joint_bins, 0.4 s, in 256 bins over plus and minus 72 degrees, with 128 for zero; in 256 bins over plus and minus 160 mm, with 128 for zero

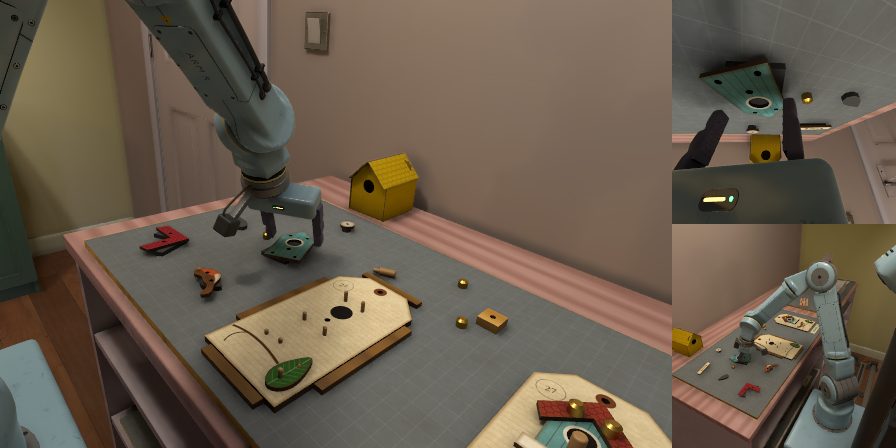R joints 40 21 50 124 -25 29 -18, 499 38 46, 29 17 -94, -50 87 0, 68. Torso joints 349. Base. Camera 132 -457 332, 65 64 -40, 72 -69 7

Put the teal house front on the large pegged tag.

126 129 126 128 127 127 129 242 128 128 128 128
